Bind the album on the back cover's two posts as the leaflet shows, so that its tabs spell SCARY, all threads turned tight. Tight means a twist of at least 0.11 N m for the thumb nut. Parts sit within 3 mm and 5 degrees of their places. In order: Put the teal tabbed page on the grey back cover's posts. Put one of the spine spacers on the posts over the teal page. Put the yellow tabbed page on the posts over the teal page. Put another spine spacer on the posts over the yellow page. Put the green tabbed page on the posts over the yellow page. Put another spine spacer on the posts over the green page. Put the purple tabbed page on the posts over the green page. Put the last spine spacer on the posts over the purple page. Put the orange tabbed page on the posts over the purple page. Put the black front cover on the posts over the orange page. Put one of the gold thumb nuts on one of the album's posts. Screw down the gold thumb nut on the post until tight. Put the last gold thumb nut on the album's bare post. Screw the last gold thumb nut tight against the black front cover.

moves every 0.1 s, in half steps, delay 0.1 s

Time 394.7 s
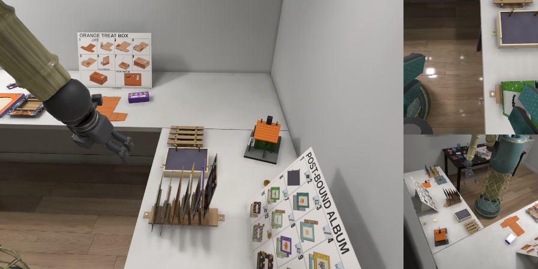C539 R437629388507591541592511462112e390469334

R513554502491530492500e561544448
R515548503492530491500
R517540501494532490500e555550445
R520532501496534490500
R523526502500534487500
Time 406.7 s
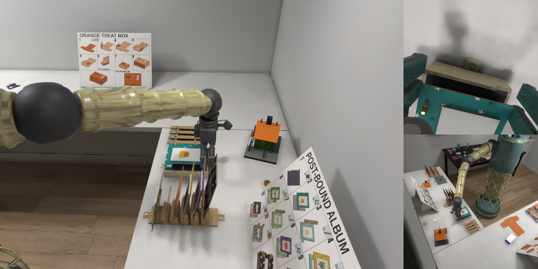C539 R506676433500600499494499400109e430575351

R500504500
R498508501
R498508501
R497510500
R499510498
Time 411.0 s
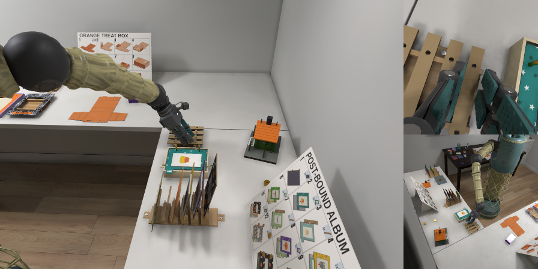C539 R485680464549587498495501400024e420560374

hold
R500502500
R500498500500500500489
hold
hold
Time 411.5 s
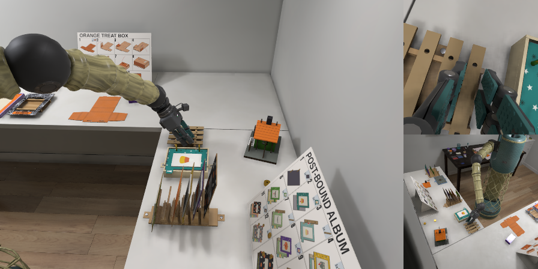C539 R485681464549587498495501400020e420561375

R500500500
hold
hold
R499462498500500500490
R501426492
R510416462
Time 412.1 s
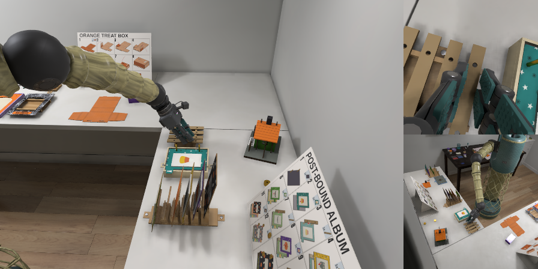C539 R485674463549587498495501400019e421554372

R516436433501498502500
R521458426
R518480435498500501500
R509498452
R501506473
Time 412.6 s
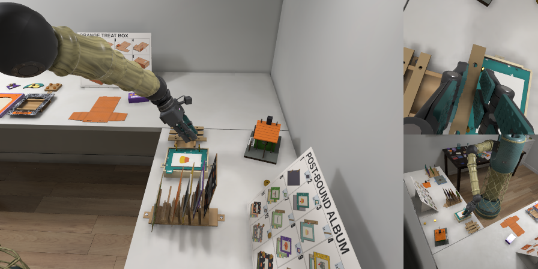C539 R489664447549587499496501400019e426543357

R500504487
hold
R500500500
hold
hold
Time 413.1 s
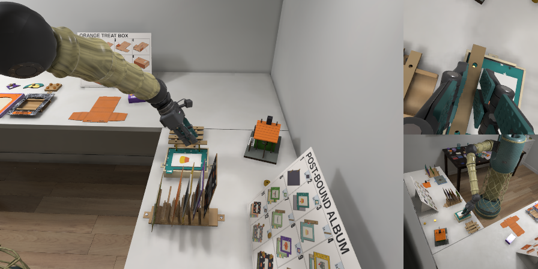C539 R489665445549587499495501400019e426543356

R497504500500502500500
R499508498
R500510500
R501508502
R498506501
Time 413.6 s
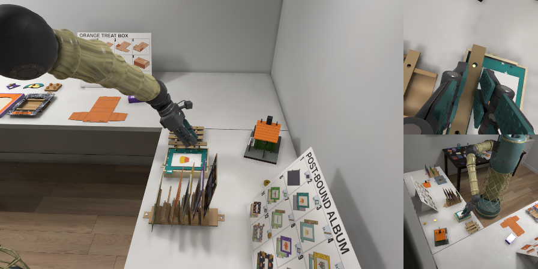C539 R489667445549587498495501400019e426544357

R497506500
R499508498
R500508500
R500506500
R500504500
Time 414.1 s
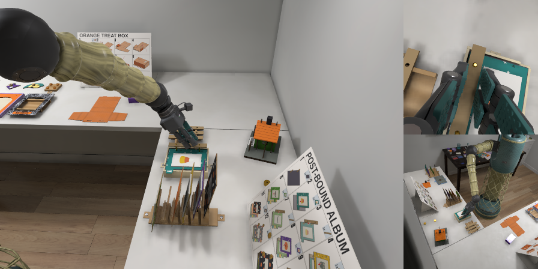C539 R489669445549587498495501400019e426545357

R499504498
hold
R498504501
R498506501
R498508501
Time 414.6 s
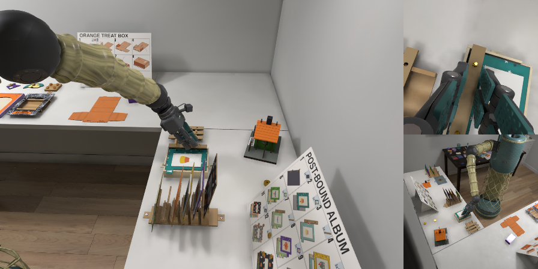C539 R489670445549587498495501400019e426546358

R500508500
R500508500
R500510500
R500510500
R499508498
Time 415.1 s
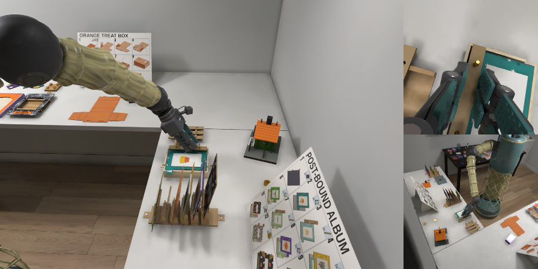C539 R489673445549587498495501400019e426548359

R499504498
hold
R498500501
hold
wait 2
R500498500500500500510
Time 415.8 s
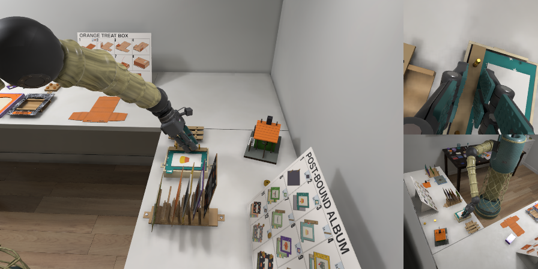C539 R489674445549587498495501400019e426549359

R500498500500500500507
hold
hold
hold
hold
R499466498500500500540
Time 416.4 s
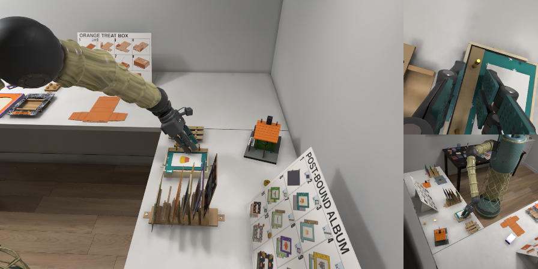C539 R489674445549587498495501400026e426549359

R498432491500498500540
R493412467500492497540
R486414438500484494540e504408425
R485422412502478490540
R483432401504478486529
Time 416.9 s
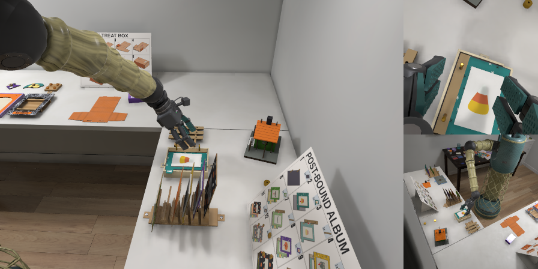C539 R487655436552585503503502400094e427529343

R482440394504480478500
R482442397507484468500e500448387
R481448408507490459500e504474391
R485452421510494454500e507498407
R489458420511500448500
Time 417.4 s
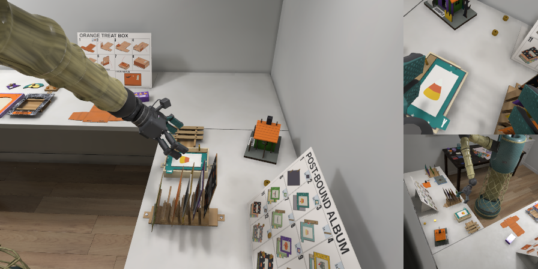C539 R483640410572567517519504402112e427517313

R488460413511506446500
R488466400508518448500
R490476387503528455500
R503496397498532464500e510530499
R526518417496530474500e512534514
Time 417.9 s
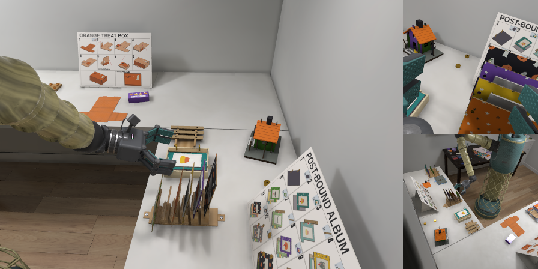C539 R480631383595529508507504400112e429523301

R543528449497520484500e511532519
R551530477496510493500e510528515
R543520495
R528514499
R514504501
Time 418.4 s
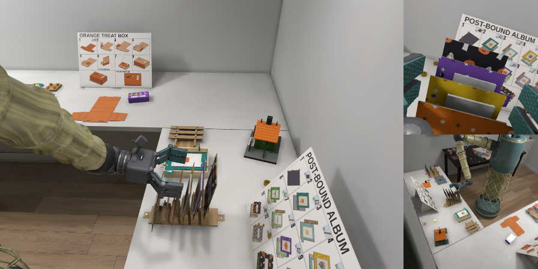C539 R491638374598520496495501400112e432530304

hold
R500500500
hold
hold
hold
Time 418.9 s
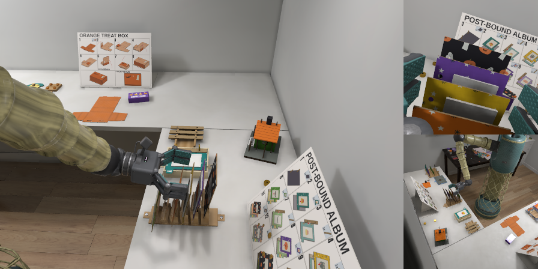C539 R492638374598520496495501400112e432530304

R500498500
R504498499
R507500499
R507502499
R507502499
R508502501
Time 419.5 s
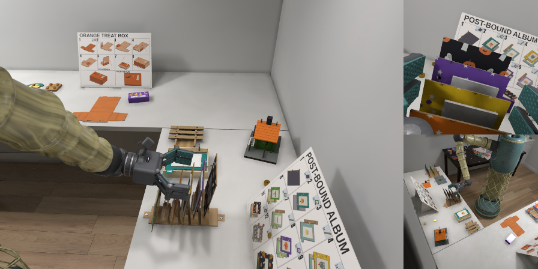C539 R494638373598520496495501400112e432531304

R508500501
R507500502
R506500500
R503500500
hold
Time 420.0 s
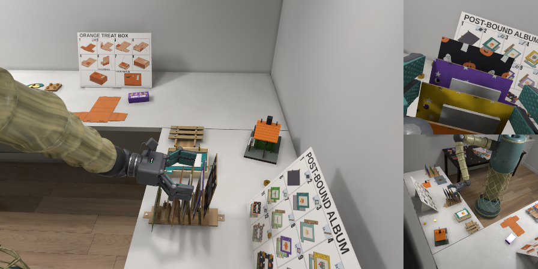C539 R496639373598520496495501400112e432531304

R498498501500500500491
hold
hold
hold
hold
